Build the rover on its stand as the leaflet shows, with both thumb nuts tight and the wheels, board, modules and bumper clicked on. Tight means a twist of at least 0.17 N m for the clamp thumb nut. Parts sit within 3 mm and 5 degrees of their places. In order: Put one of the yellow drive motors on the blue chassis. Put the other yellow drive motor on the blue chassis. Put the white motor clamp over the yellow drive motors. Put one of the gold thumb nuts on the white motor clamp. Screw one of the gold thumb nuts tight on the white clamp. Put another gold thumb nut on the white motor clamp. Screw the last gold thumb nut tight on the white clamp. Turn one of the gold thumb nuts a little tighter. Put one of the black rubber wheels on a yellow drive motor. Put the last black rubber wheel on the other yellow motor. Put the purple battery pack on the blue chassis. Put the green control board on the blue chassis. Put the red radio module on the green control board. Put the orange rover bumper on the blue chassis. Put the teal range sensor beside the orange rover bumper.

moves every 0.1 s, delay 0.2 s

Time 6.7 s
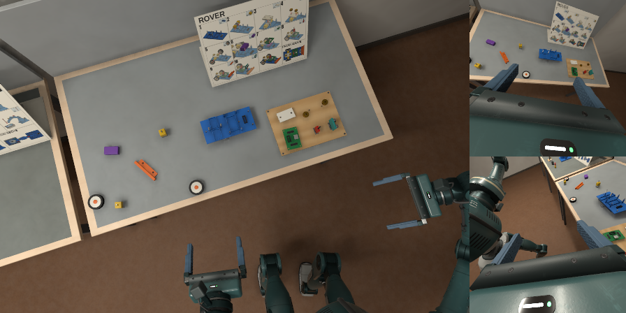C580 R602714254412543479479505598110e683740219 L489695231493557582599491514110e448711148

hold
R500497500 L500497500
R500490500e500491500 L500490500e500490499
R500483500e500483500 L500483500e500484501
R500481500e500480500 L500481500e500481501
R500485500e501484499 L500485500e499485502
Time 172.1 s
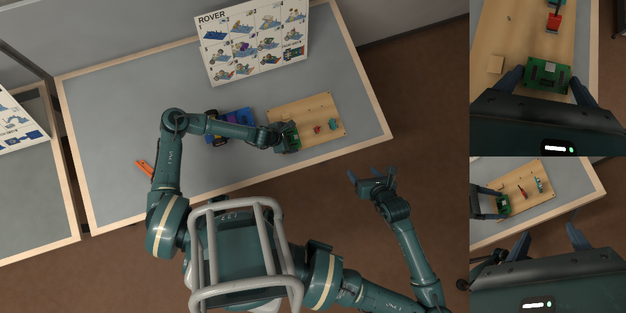C580 R611761284493579561599500513071e633719178 L560798319563577514523499403090e453734317

L500500500500500500490
L500500501500499500490
hold
hold
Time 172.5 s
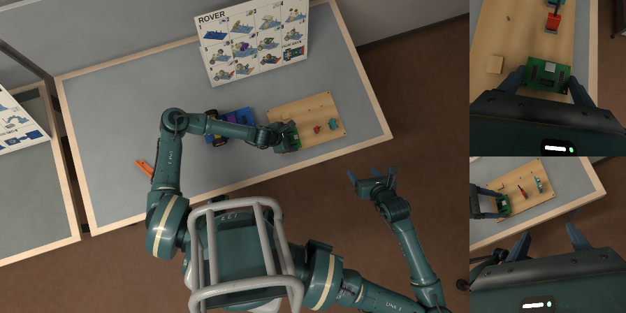C580 R611761284493579561599500513071e633719178 L560798319563577514522499403085e453734317

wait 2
L500489500
L498479500
L488474503
L476476506
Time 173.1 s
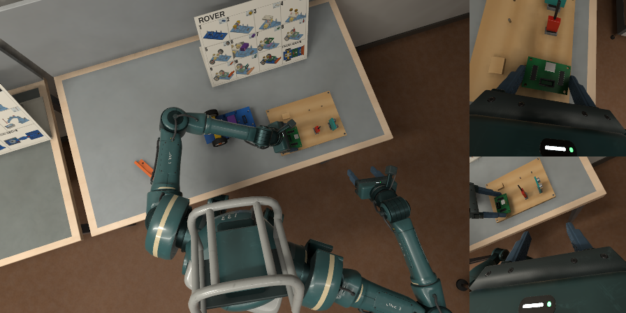C580 R611761284493579561599500513071e633719178 L560795319563577514523499403085e453733317

L463481510500499500500e463483499
L454485512500498500500e456483496
Re500500500 L449487512500498500500e449486491
L448488512e450486487
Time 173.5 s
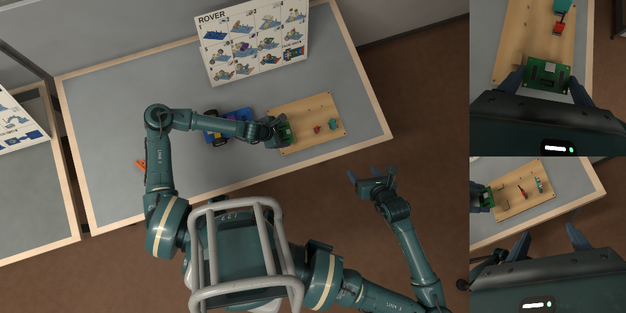C580 R611761284492579561599500513071e633719178 L545785323562577515525499403085e437725317

L448487513500498500500e452486483
L448488513e451487479
L448488513501498500500
L449489512
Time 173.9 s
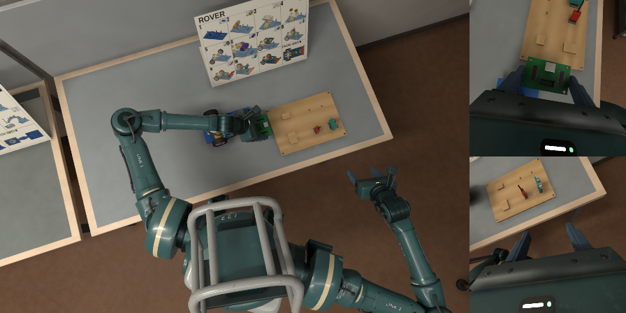C580 R611761284492579561599500513071e633719178 L525781328562576517527499404085e421720312

L455493511500499500500
L463500509500499500500
L477510506
L489516503500499501500
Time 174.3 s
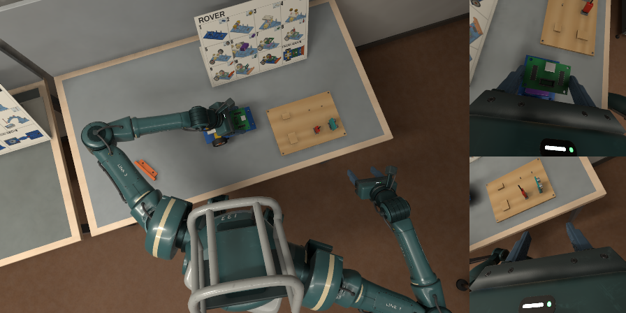C580 R611761284492579561599500513071e633719178 L505777332562576519529500404085e403717301

L496513501
hold
hold
hold
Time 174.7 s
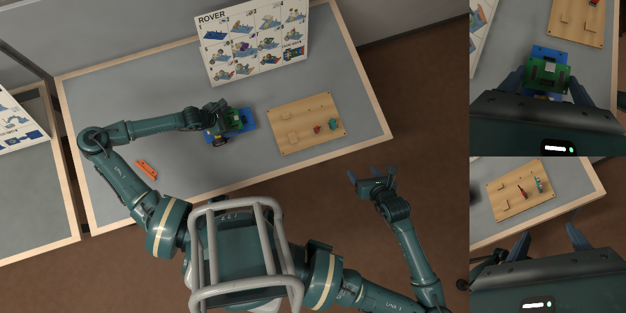C580 R611761284493579561599500513071e633719178 L501781334562576519530500404085e399719297

L500503499499500500500
L500505499
L500504499
hold
hold
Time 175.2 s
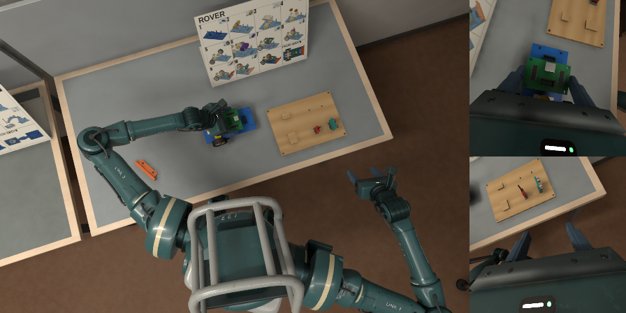C580 R611761284493579561599500513071e633719178 L501783333562577519530499405085e399719297

hold
L500502500
L500505500499499501500
L500507500
L500506500
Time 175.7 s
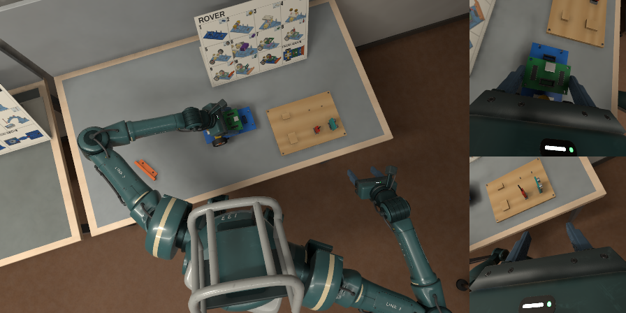C580 R611761284493579561599500513071e633719178 L501783333562577519530499405085e399720298

L500504500
hold
hold
L500505500e502498502
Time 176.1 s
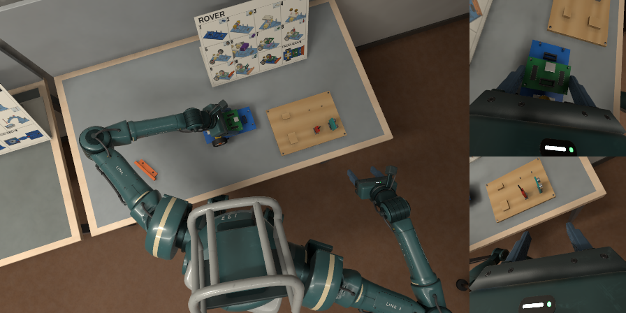C580 R611761284493579561599500513071e633719178 L501785333561577519531499405085e400720298

L500509500
L499512500
L499515499
L499515499
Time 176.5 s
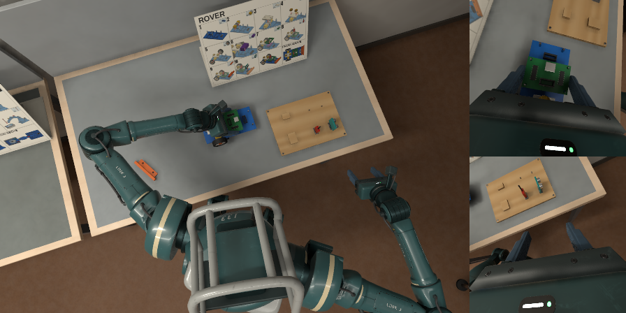C580 R611761284493579561599500513071e633718178 L501786333562576519530499405085e400720298

hold
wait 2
L500510500
L500505500
L500501500
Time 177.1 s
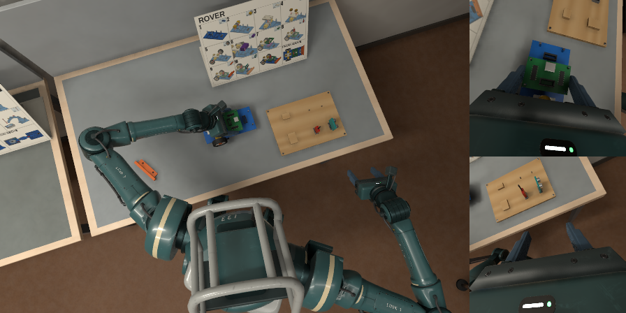C580 R611761284493579561599500513071e633718178 L501786333562576519530499405085e399720298

L500497500
L500496500
hold
L500496500
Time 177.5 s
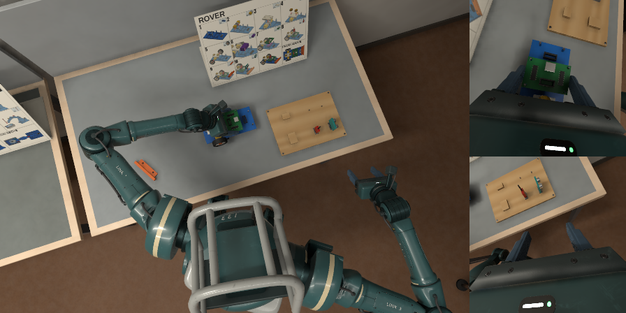C580 R611761284493579561599500513071e634718178 L501786333561577519530499405085e400720298

hold
hold
hold
L500501500
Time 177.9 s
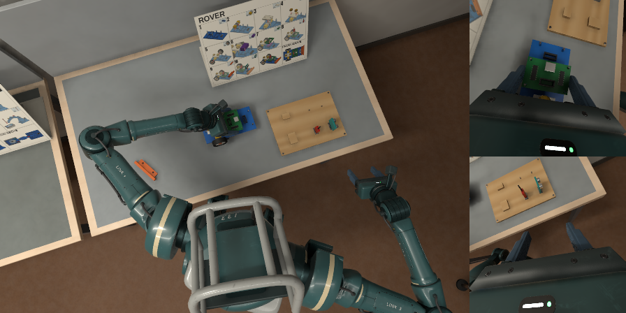C580 R611761284493579561599500513071e633718178 L501785333561577518531499405085e400720298

L500503500500500500512
hold
hold
hold
hold
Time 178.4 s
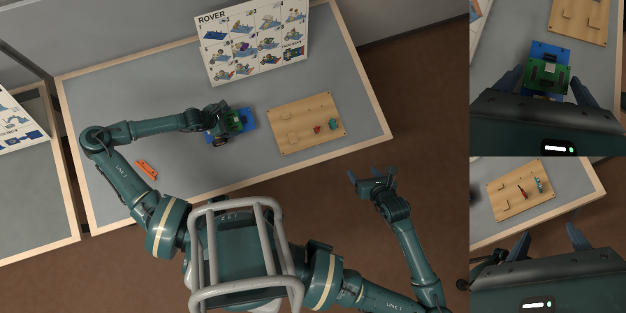C580 R611761284493579561599500513071e633718178 L501785333561577519530499405097e400720298

hold
R494504509500499500465 L496491498
R487509519500497500500 L493482497
R480515530501496500500 L489476498
R476519538501496500500 L486476498500498501500
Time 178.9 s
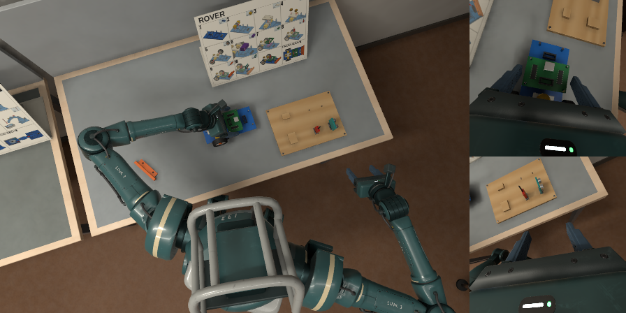C580 R609762287492579561599500514066e634718180 L500783333561577519531499405097e399720298

R473520542501495501500 L479478499500494501500
R472521543501494501500 L471482500499490501500
R472521543502494500500 L461484501499486502500
R472520543502495500500 L455484501499483502500
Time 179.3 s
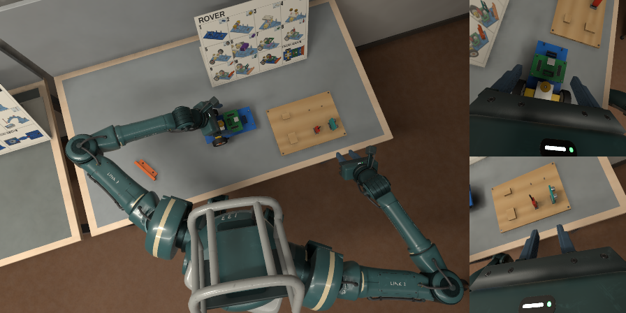C580 R599770303487578561598500521036e639716200 L492773332559578522536499407097e393717291

R475520539501496501500 L452484502500482501500
R479520533501496501500 L452485501500482501500
R487519524 L457486501500484501500
R494517515501499500500 L463488501500486500500e489506467
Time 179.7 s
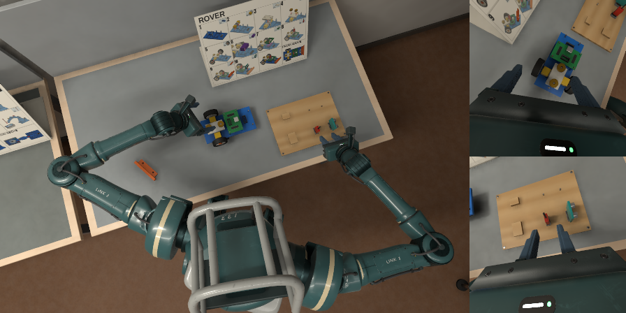C580 R587779320482577561596501528036e637719223 L473766333550579535558499419097e383716276

R498511506e497503508 L472491501500490500500e492506475
L481494501500493500500e496505484
L491497500500496500500
R501501500 L497499500
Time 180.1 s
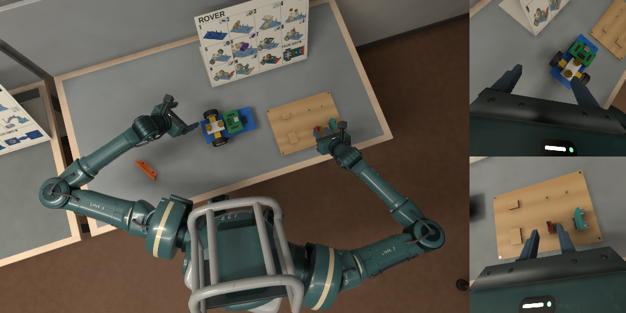C580 R584785326480577561595500530036e634722232 L458761333543579544573500431097e377719260

hold
hold
R499505506500499499500
R499510511501499498500
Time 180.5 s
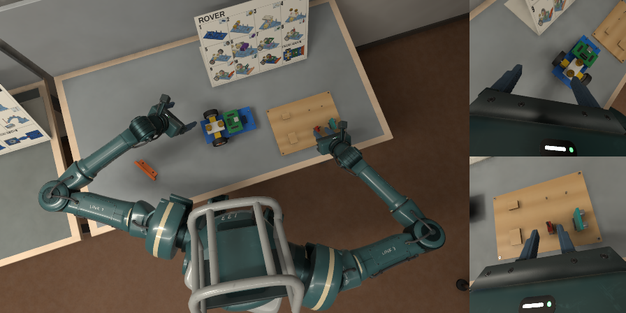C580 R584785326481577561595500530036e634722232 L457761333542579545574500432097e377719259

R499514511
R499515507
R499515504
R500514502
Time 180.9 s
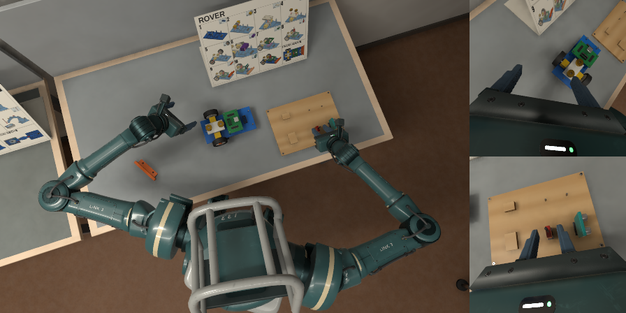C580 R584791330481576562595499531036e633724236 L457761333542579545574500432097e377719260

R500508501500499500500
hold
R500500500
R500500500500500500464
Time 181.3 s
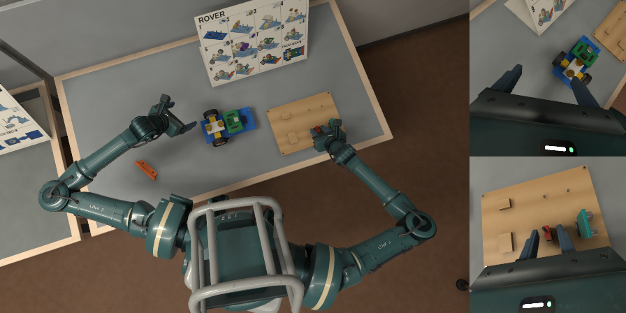C580 R584794331481576562595499531036e632726237 L457761333542579545574500432097e377719260

hold
hold
hold
hold
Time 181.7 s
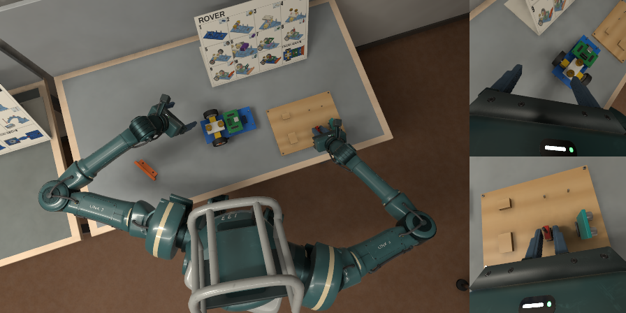C580 R584794331481576562595499531016e632726237 L457761333542579545574500432097e377719260

hold
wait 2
R500490500
R499479500
R495473500e501487500
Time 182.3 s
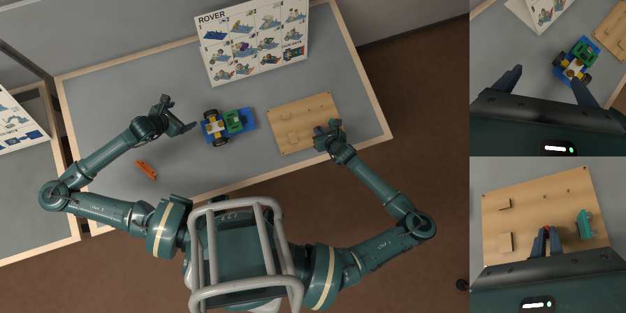C580 R584794331481576562595499531009e632726237 L457761333542579545574500432097e377719260

R488473500e500485503
R473478501
R459486501
R451489502
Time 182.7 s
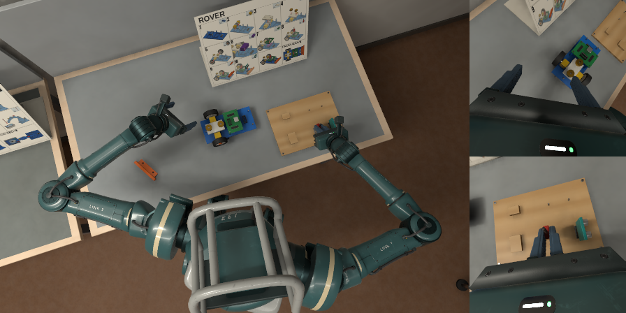C580 R582784331481576562595499531009e633721237 L457761333542579545574500432097e377719260

R449490501
R449490501e478501533
R448491501e477498533
R448490502500500501500e474498533
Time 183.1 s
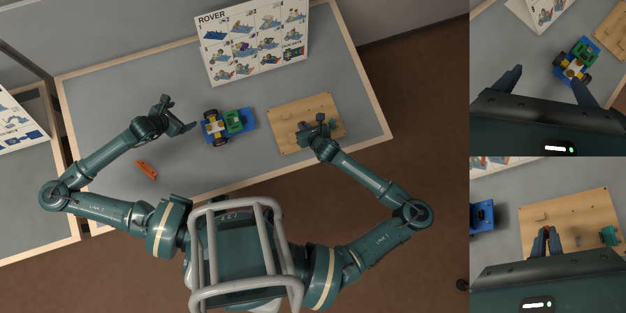C580 R562779331481576562595498531009e627722247 L457761333542579545574500432097e377719260

R449491501e471500532
R449490501e467498532
R448490501
R448490502500500500500
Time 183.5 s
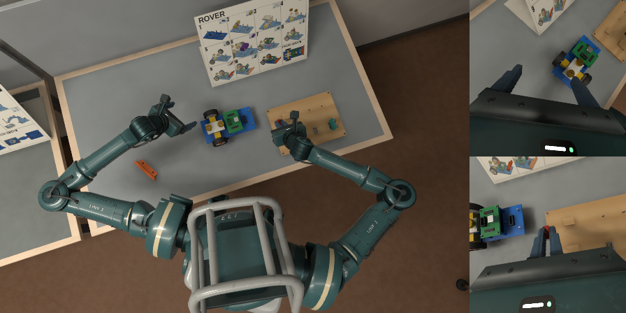C580 R540775332480576561595499531009e616721261 L457761333542579545574500432097e377719260

R448490502 L500500500
R449490501
R450491501e458494520
R456496501
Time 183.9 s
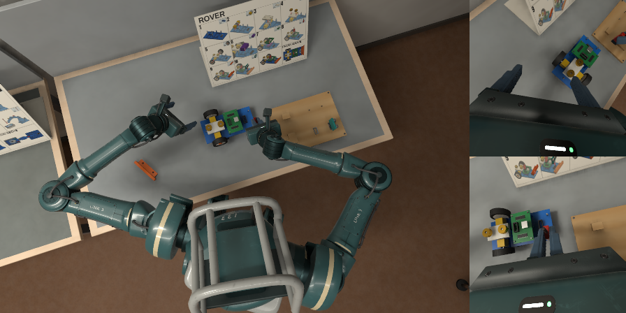C580 R518770332480576561595500531009e599721274 L457761333542579545574500432097e377719260

R464503501
R479512500
R491516500500500501500
R498511500
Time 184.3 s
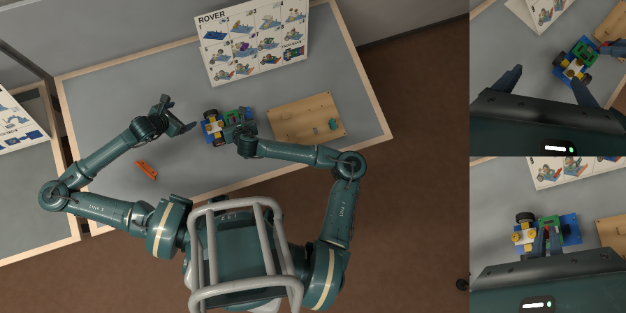C580 R499769332480577561595500531009e582720281 L457761333542579545574500432097e377719260

R499504500
hold
hold
R500501504
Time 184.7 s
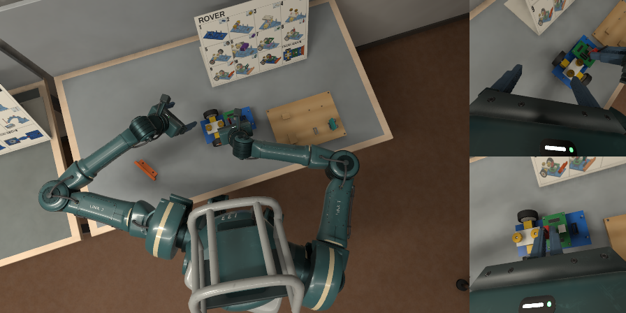C580 R496773333480576561595500531009e580723281 L457761333542579545574500432097e377719260

R499503508500500499500
R499506507
R499507504
R500505501
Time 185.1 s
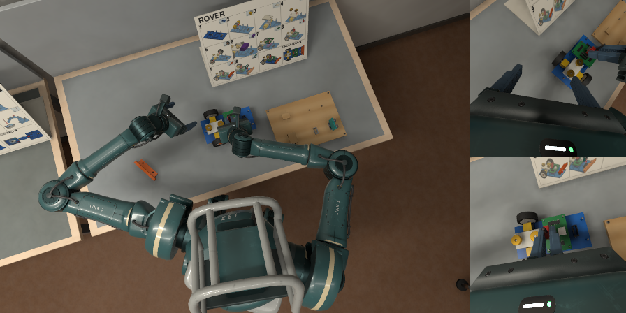C580 R496774335480577561595500531009e579724282 L457761333542579545574500432097e377719260

hold
hold
hold
R501503501
R501506501
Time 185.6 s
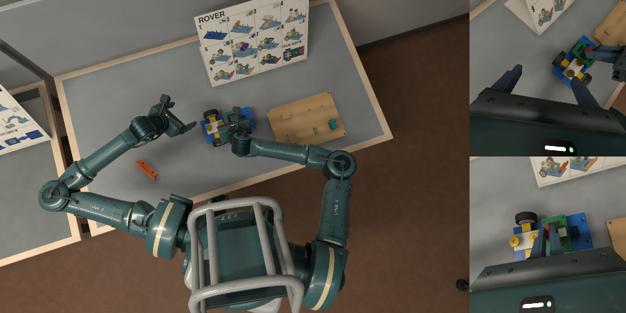C580 R496776335480577561595500531009e579725282 L457761333542579545574500432097e377719260

R501507500
R501508500
hold
hold
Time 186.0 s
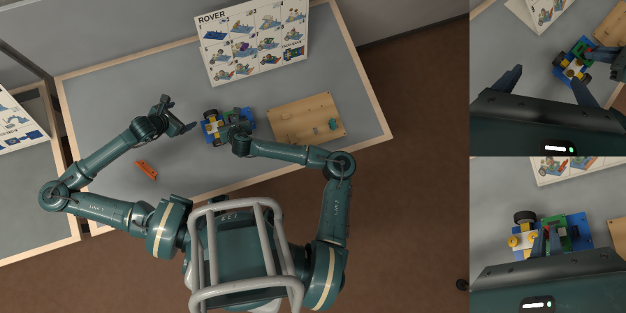C580 R496777335480576562595500531009e579726281 L457761333542579545574500432097e377719260

hold
R501508501
R500510501
R501513501
R501514501
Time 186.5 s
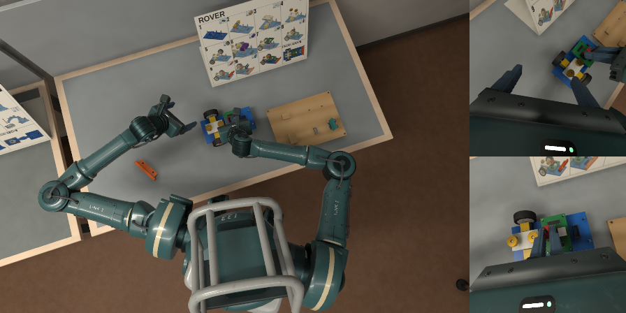C580 R496778335480576562595500531009e579726281 L457761333542579545574500432097e377719260

R501511501
hold
hold
hold
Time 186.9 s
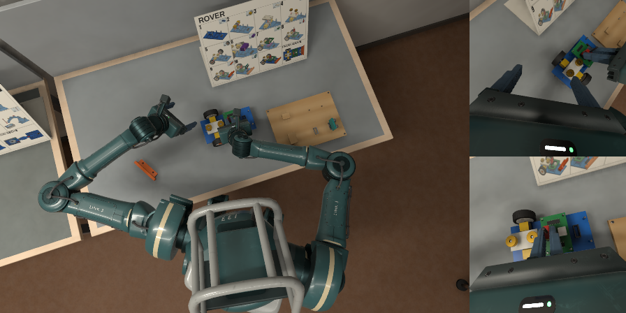C580 R496779335480575562595500531009e579727281 L457761333542579545574500432097e377719260

R501508501
R501504501
R501500501
R500497501
R500496501
hold
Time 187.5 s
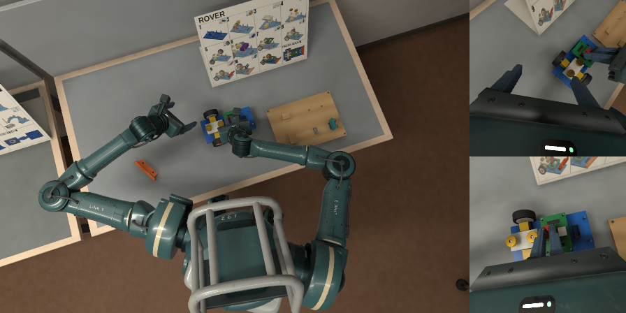C580 R496779335480577561595500531009e579727281 L457761333542579545574500432097e377719260

hold
R501497500
hold
hold
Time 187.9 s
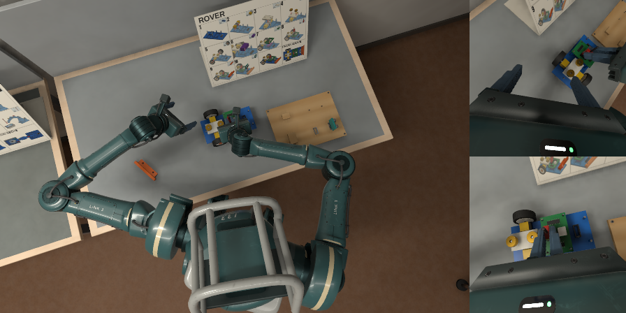C580 R496778335480577561595500531009e578726281 L457761333542579545574500432097e377719260

hold
R501501500
R501503500501500500511
hold
hold
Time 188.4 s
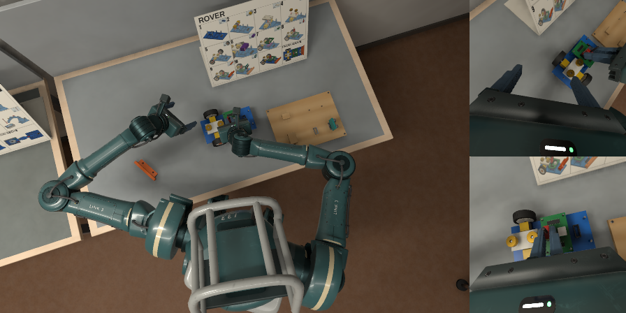C580 R496778335480576562595500531015e579727281 L457761333542579545573500432097e377719260

hold
R500501500
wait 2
R501494495
R503486491
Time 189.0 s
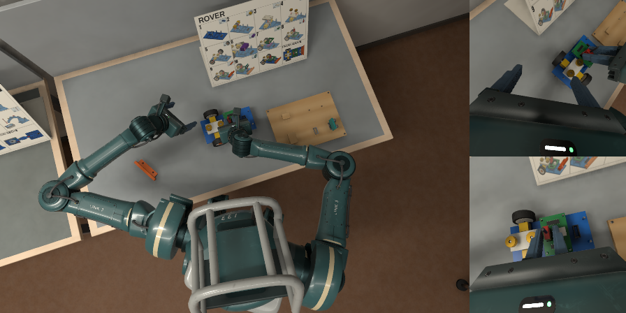C580 R496779335480576562595500531020e579727281 L457761333542579545574500432097e377719260

R504480489e506484500
R504479488e505483500
R504477489e507486499
R503476491
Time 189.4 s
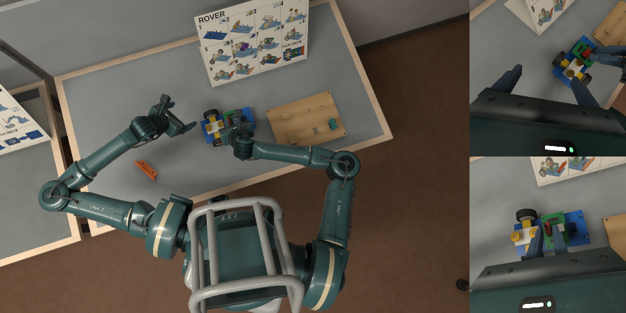C580 R497772332480576562595500531020e581723281 L457761333542579545573500432097e377719260

R502478495
R500482498
R500490500
hold
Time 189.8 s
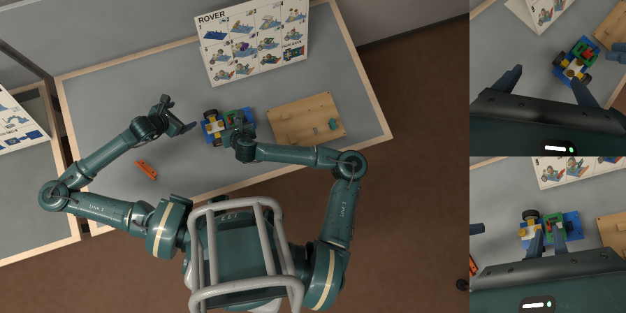C580 R498763328480576562595500531020e583718281 L457761333542579545574500432097e377719260

R500500500
hold
B500500501
B499501507
B498504519
B497506533
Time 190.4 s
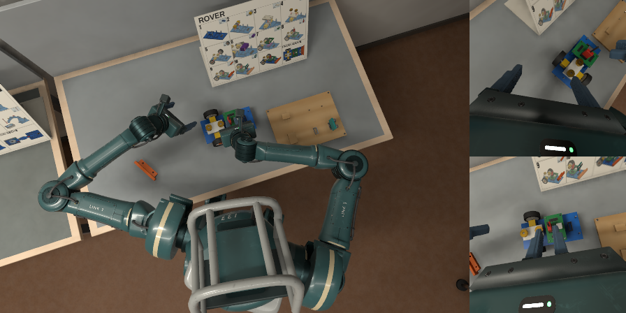C580 R498761328480576562595500531020e583716281 L457761333542579545574500432097e377719259

B497509546
B496510556
B494512565
B493513571
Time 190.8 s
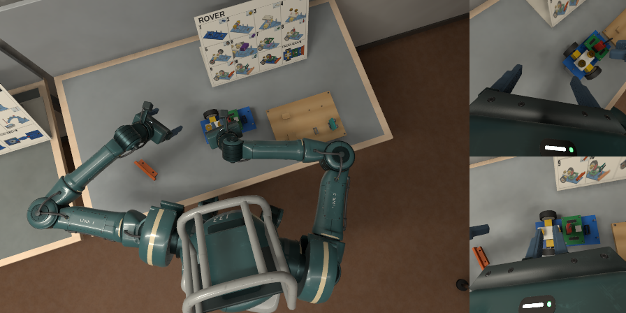C580 R483761327473576559591500541020e574716287 L441761327537579549581500441097e370719248

B493514575
B493514576
B493514574
B494513570
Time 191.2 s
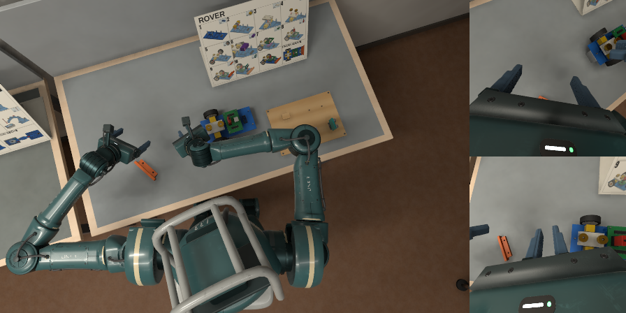C580 R452761318462576552580500560020e551716299 L412761310525579556591500459097e360719219

B495511564
B495510555
B496508544
B497506531
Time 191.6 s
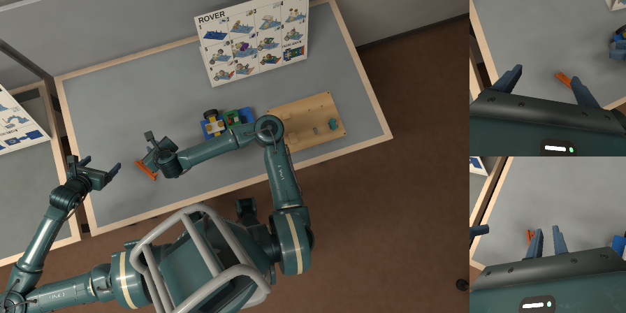C580 R426761305452576543566500575020e526716306 L388761289514579560598500478097e356719188

B499503517
hold
hold
hold
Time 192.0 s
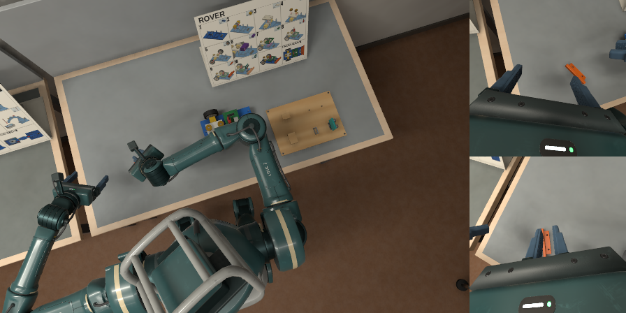C580 R416761298449576539560500580020e513716308 L380761279509579561599500486097e356719172

hold
hold
R499510495499501499517
R499522490498502498500
R498534484497503496500
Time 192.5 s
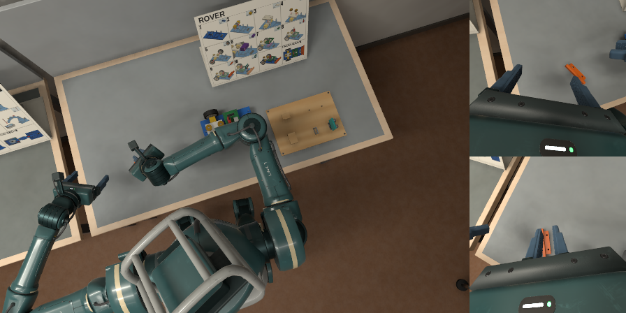C580 R417761298449576539560500580020e514716308 L380761279509579561599500486097e356719173

R497541481497504496500
R496543481497504496500
R496540485497503497500
R497532492498502498500
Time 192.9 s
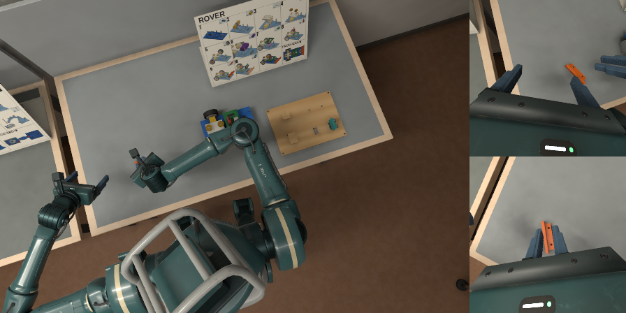C580 R416777291455581538564500577021e506726304 L380761279509579561599500486097e356719173

R497524498
R497513501
hold
hold
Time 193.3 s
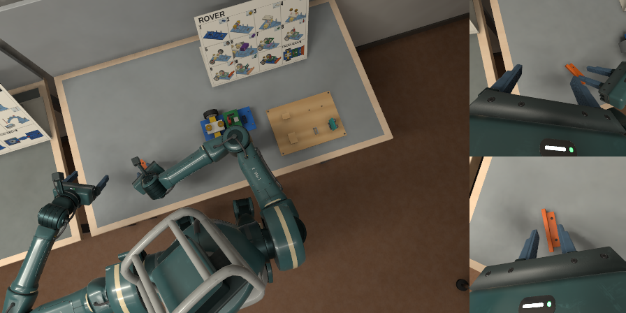C580 R414789289458583537566500575037e503731302 L380761279509579561599500486097e356719173

hold
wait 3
R500499501
hold
R500500500
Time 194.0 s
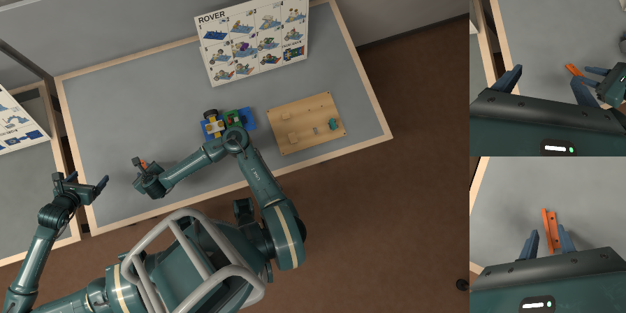C580 R414790289458583537566500575037e503732302 L380761279509579561599500486097e356719173

hold
R500501500
R498506500499499499500
R496512500
R496514499e494504496
R497513500
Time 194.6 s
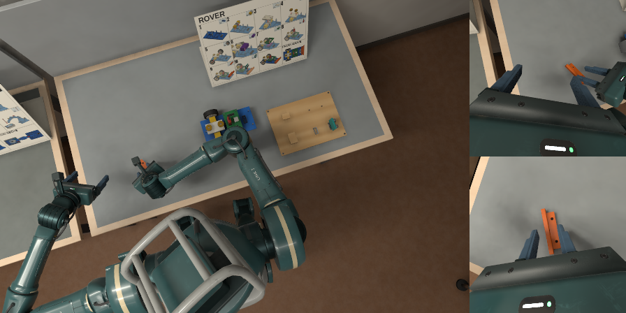C580 R414791289458583537566500575037e503732302 L380761279509579561599500486097e356719173

R497512501
R498511501
R499507500
hold
